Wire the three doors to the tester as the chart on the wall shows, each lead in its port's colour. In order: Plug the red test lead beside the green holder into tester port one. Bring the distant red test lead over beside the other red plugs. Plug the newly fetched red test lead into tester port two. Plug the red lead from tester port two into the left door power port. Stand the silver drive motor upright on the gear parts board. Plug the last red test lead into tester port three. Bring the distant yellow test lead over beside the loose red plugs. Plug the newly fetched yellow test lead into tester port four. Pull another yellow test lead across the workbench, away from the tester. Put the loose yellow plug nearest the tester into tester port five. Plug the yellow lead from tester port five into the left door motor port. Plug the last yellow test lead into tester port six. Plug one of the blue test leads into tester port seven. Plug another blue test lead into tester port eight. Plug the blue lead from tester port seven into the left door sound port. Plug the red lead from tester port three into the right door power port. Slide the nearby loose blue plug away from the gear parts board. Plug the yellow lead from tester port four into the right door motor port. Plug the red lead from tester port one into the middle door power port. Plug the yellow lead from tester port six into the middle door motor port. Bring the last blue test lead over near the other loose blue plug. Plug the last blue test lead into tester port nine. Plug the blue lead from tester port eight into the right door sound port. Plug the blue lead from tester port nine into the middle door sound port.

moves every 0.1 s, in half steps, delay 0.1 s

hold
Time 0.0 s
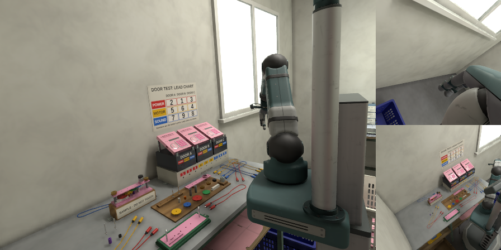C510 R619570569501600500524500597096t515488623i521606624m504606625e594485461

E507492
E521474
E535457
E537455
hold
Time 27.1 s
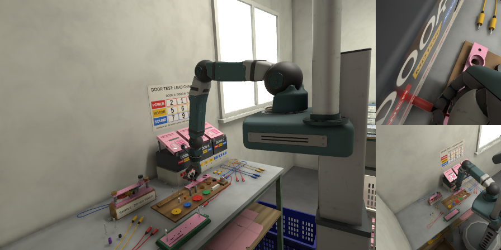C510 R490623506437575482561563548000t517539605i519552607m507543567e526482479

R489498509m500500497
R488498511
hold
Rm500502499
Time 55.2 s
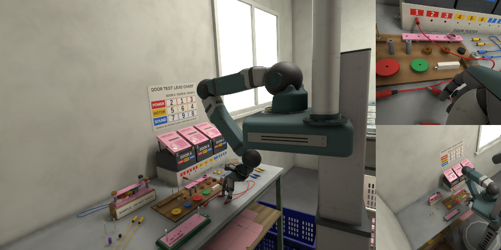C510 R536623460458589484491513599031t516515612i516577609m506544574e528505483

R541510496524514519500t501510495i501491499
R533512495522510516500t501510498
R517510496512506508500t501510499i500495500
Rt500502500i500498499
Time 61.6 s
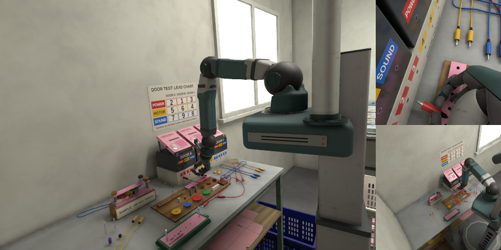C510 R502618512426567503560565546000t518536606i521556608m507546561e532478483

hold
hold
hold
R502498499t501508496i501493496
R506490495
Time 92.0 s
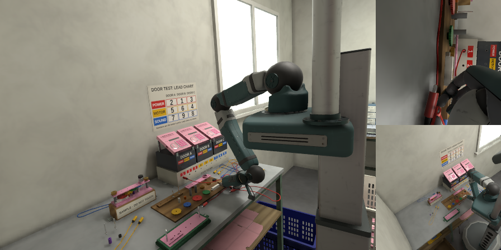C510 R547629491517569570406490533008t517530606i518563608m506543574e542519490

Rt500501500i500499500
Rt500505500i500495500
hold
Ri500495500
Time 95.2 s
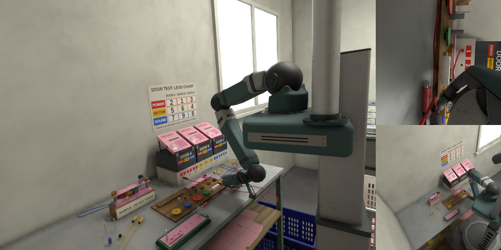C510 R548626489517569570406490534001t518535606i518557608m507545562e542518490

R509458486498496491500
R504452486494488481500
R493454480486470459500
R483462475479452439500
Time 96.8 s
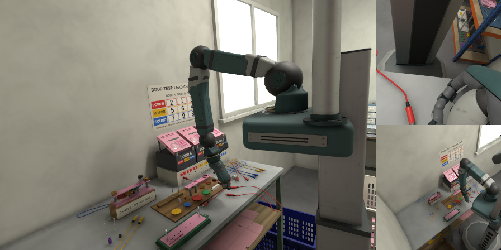C510 R534617464511595530546522414000t518540606i520552607m507544569e519472467

R484534479451448477500t499503501
R489524488467468486500t500501500
Rt500502499i500497499m500500498
Rm500500497
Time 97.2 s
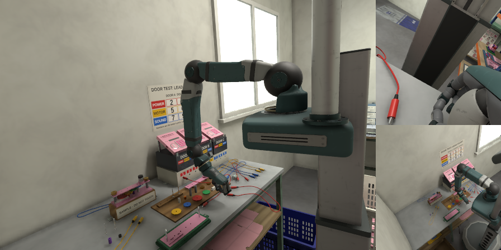C510 R532622461515598513563501423000t517540607i519552608m507544574e515483466

R502500499500500500500m500500497
Rm500500497
Rm500500497
hold
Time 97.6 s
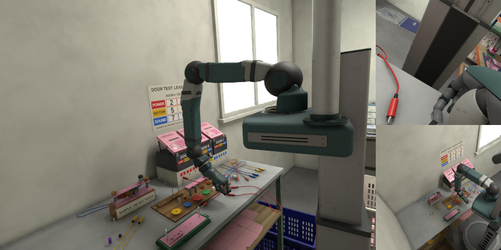C510 R532622461515598513563501423000t517540607i519551608m507544569e514483466

hold
hold
hold
hold
R501496502510510499500
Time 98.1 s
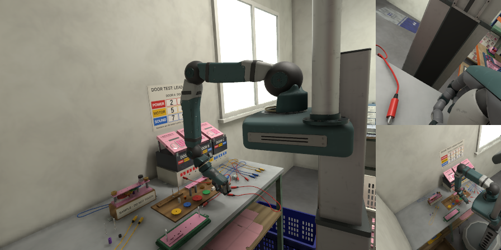C510 R532621461515598514563501422000t517540607i519551608m507544569e515483466

R504494502521524500500t500499499i500501499m500500501
R507488502538542501500t500493501i499508500m499500502
R510484502548560503500t500489500i498513500
R511482504552574505500t500490500i498512500m500500502
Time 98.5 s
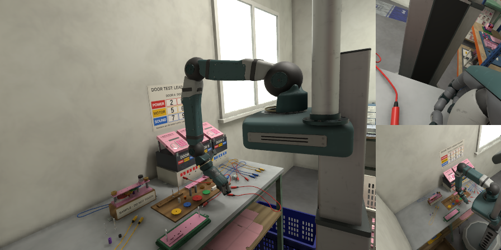C510 R534619462521593532539522410002t517534607i518559608m506544570e515478465

R511484504549580508500i499507500m500500502
R512488505546584510500m500500502
R512492505540586513500m500500502
R512496505536588514500m500500502
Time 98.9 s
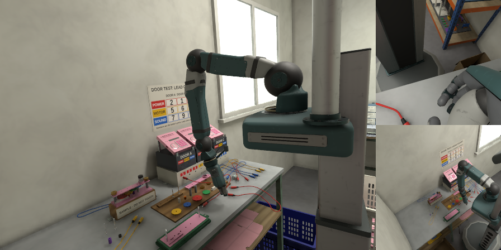C510 R537616463541580543475555420011t517529607i517566608m506544573e518471466

R512498505531588518500
R514500507528590520500
R514498507525590523500m500500501
R514498504521590524500
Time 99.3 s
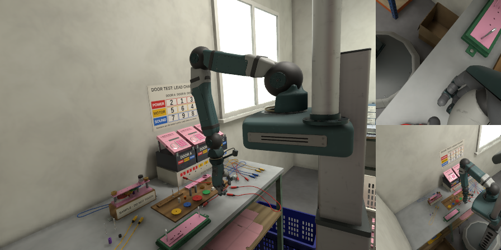C510 R540616464553580530432561459011t517528607i517566608m506544574e523469470

R513498502518590527500
R513500502516588531500
R513500502515588532500t500501500
R514500501512588535500
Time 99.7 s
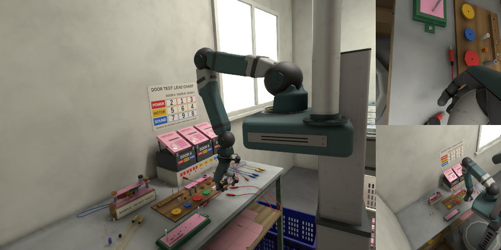C510 R542616463544590504413542526011t517529607i517566608m506544574e527471476

R515500502509588537500
R515502502507586542500
R515502502507584544500
R516506500505582549500
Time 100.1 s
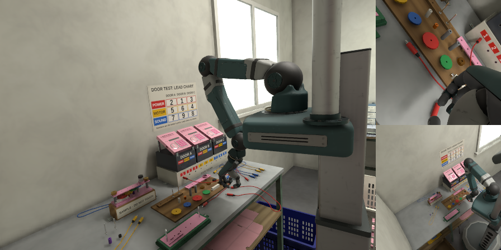C510 R544616463512599489437516576010t517529606i517566608m506544574e532481483

R516512500505580551500
R516522500503578556500
R516528500502576560500
R514532498501570562500
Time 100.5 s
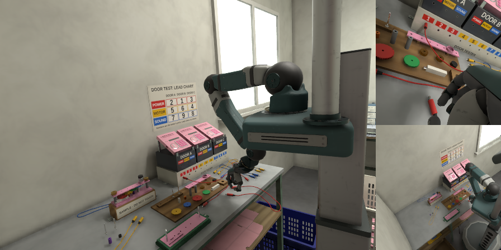C510 R545620464473596494479500598010t517529606i517566608m506544574e537504489

R514534498501564562500
R513528499501548550500
R508520501500530534500
R503510500500514518500
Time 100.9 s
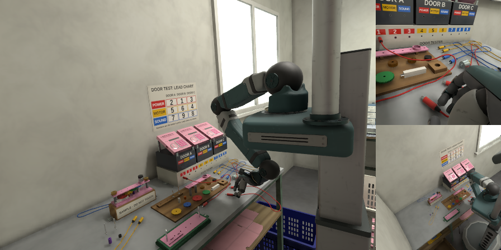C510 R546624464441580510515499599010t517529606i517566608m506544574e543526488

hold
R500500500500500500500
hold
R500502503
R496504511
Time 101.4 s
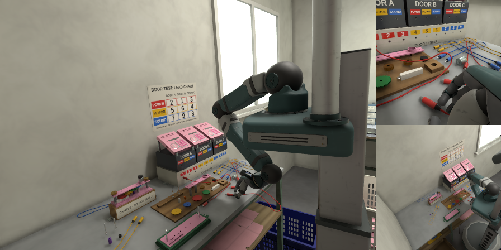C510 R546625464439579511517499599010t517529606i517566608m506544574e543527488

R491508523500502500500
R488514535
R486518539500502500500
R490522528
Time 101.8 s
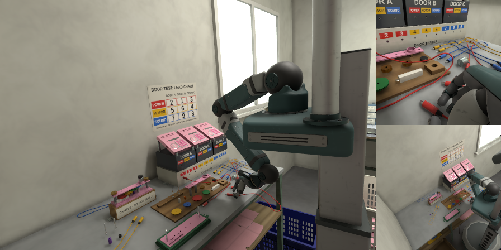C510 R544627469439579512518499598010t517529606i517566608m506544574e543524489

R495526515
R500522506
R501512502
hold
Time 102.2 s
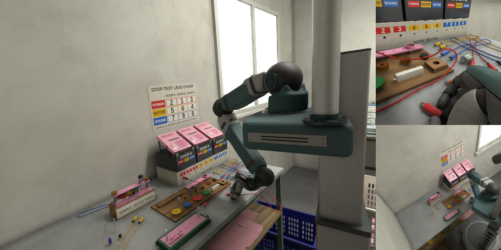C510 R543631472439579512518499598010t518529606i517566608m506544574e544526489

R500504500
Rt499499500
hold
Rt499504500i500496500
hold
R499504498t500504500i501495500
R497504497i501495500
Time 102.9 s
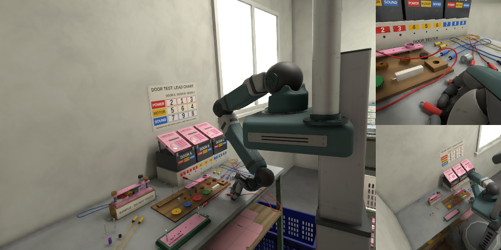C510 R543632472440579512518499598005t518533606i518562607m506544574e544526489

R497504497500498500500
R496502498t499501501i500496501
Rt499498500i499500500
Rt500500499i500498499m500500498
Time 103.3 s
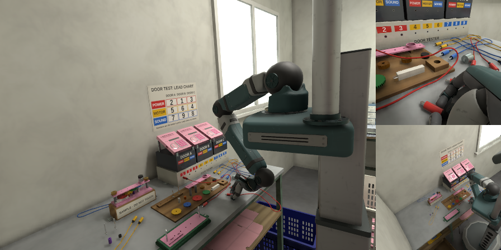C510 R542632472439579512517499598002t518534606i519558608m506544574e543526488

Rt500503498i500497497m500500497
Ri501497498m500500497
R500502497t501504499i501496499m500500497
Rt500504499m500500497
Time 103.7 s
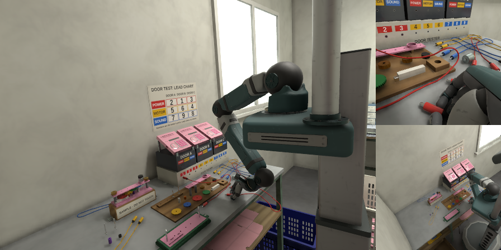C510 R542632472439579511517499598001t518535604i519558606m506544571e543526488

Ri500495499m500500497
Rt500506498i501493497m500500497
Rt501512494i502488493m500500497
R500500500t503518490i504483489m500500497
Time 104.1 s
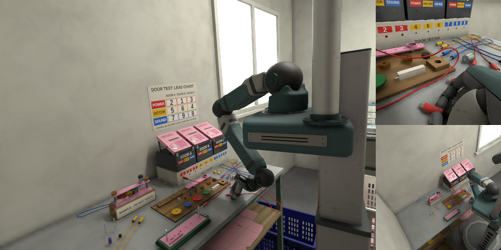C510 R542632472439579511517499598000t518535605i519557607m506544567e543526488

R500488500i503482488m500500497
R500474500t503519489i503481487
R498462501t502516491i503484490m500501498
R495456504498500501500t502512494i502488493m500501498
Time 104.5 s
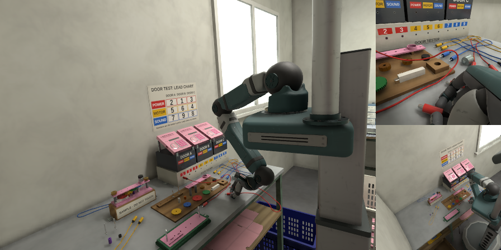C510 R542627472439579511517499598000t517536605i519557608m506544564e543522489

R486456515493504504500t502509496i502491495m500501498
R475458529487508509500
R461458550481516514500
R447456564473520518500
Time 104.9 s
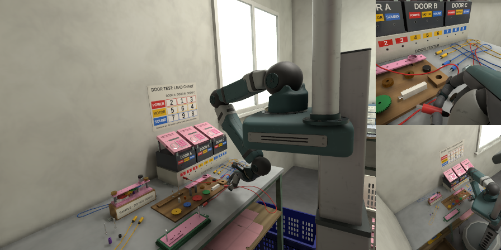C510 R538619476437577509522506597000t517536606i520557608m506545562e540507491

R440462574470522518500t502511494i501489493
R437472576473522515500t503513493i502487492
R434484576475520514500t503515492i502485491
R431492576475522514500t503517490i504484489
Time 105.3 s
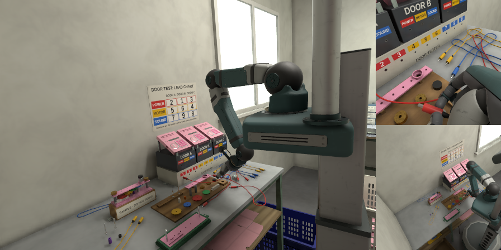C510 R523612493428569505535531588000t518536606i518556608m506545562e537486488

R427500574469528516500t503519489i504482488m500500501
R427506569465534515500t503520488i504482487
R434516555466534513500
R445524543471528509500t503519488
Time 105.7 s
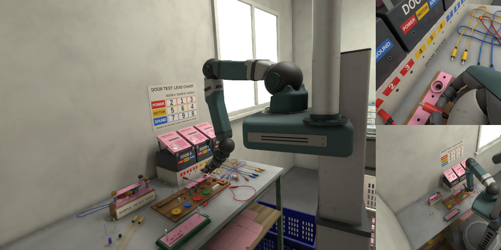C510 R509612506422562506547552572000t518536606i519556608m506545563e534479485

R459526533483516504500
R473520526
R489512515
Rt502516491i503484489m500500499
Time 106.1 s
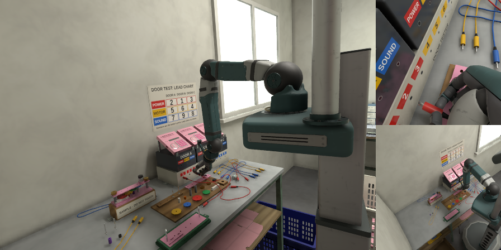C510 R501617512420560508552561561000t518536606i519556608m506545563e532482484

R501500502t502512494i503488492m500500498
Rt501508496i501491494
Ri502491494
Rm500500501
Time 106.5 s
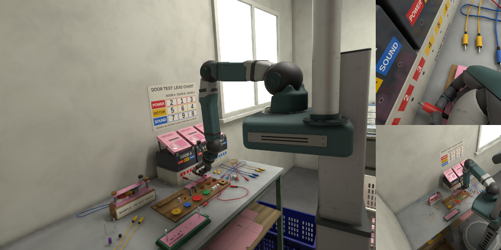C510 R501617513421560508552560561000t518536606i518556608m506545561e532482484

R500504503496500495500
R497506505492498491500
R491510511487494485500
R489514515481492482500
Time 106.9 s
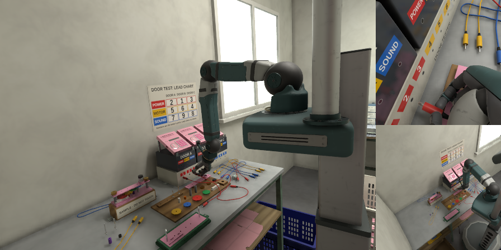C510 R501619513423564504553561559000t518536606i518556608m506545562e532481484

R491514514481494482500t501510495i502490494
R492510512485494486500t502512494i503488493
R492508512t501511494i502489493
R492506509t501509495i502491494
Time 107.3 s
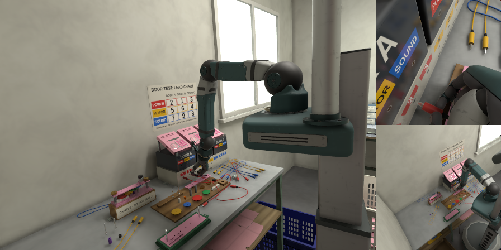C510 R499622515431572493558561555000t518536606i518556608m506545562e532482484

R495504507501500502500
R495500507504500502500
R495502507507500505500
R492502507508500506500t502510495i502490494
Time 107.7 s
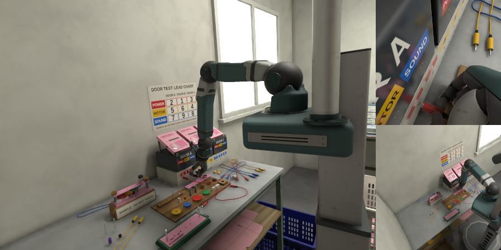C510 R498622517430571494557561556000t517536606i518557608m506545562e532483484

Rt502512494i502488493
Rt503514492i503486491
Rt503515491i502484489
Rt503517490i500481486
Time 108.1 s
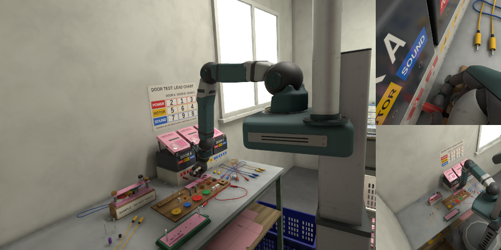C510 R497623517428570496556560557000t516537605i520557609m506545562e532484484

Rt504518489i503480485
hold
R497500505499500498500
R495498507497500497500
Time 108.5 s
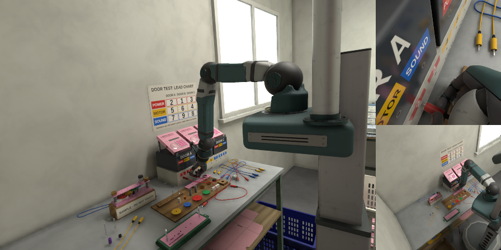C510 R497622517429570496556560557000t516537605i518557608m506545562e532484484

R492498509
R491500511501500502500
R488502511504500505500
R488502511507500505500
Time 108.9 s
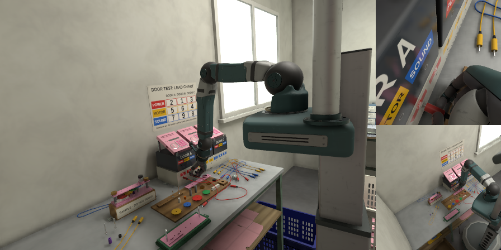C510 R497623518429570496556560557000t515537605i518557608m506545562e532484484

R491500511508500506500
R491500511507500505500
hold
hold
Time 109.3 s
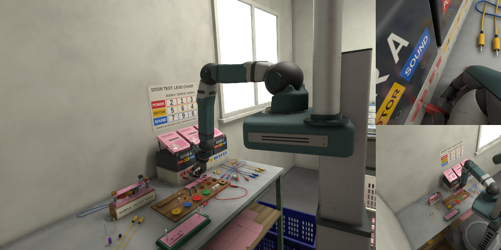C510 R497623518427568498554560559000t515537605i518557608m506545562e532485485

hold
hold
hold
R495498507
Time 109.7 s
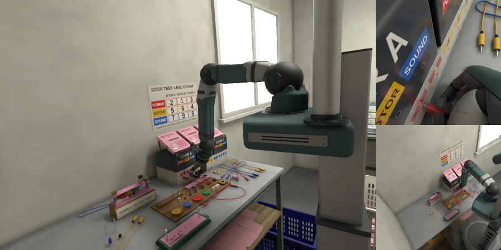C510 R497623518427568498554560559000t515537605i518557608m506545562e532485485

R497498503
R497500503
hold
hold
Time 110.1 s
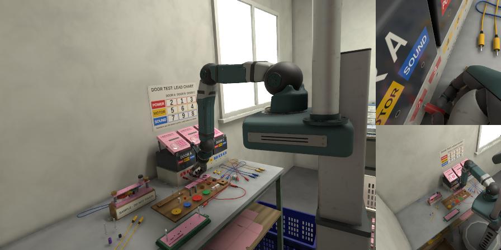C510 R497623518427568499554560560000t516536605i519557608m506545562e532485485

R497494503484500488500
R495490504468500475500t506519489
R495488507474500480500
R494492508
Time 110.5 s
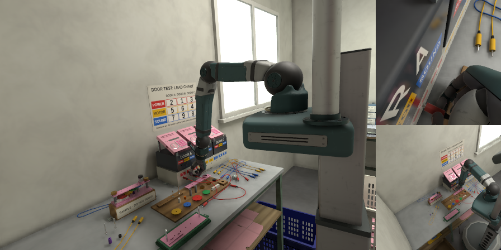C510 R497622518435575488561561551000t516536605i519557608m506545562e532482484

R491498508500500500500
R489502509504500505500
R489504512508500506500
R489502515508500506500
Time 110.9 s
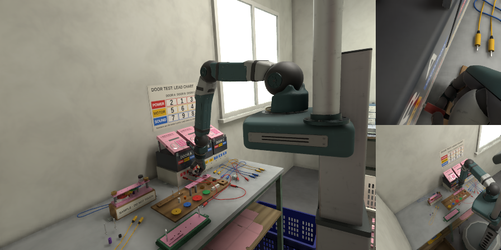C510 R497622518434574489560561552000t516536605i518557608m506545562e532483484

R489500515508500506500
R494500511508500506500
R494500508509500508500
R492500507508500506500
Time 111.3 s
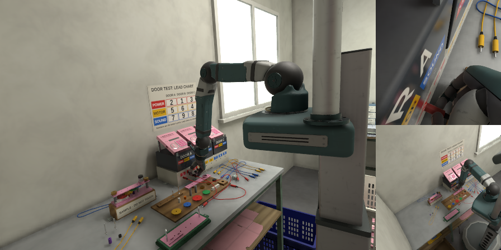C510 R496622519430571494557561555000t516536606i518556608m506545562e532484484

R492500507501500502500
R491500508497500497500
hold
hold
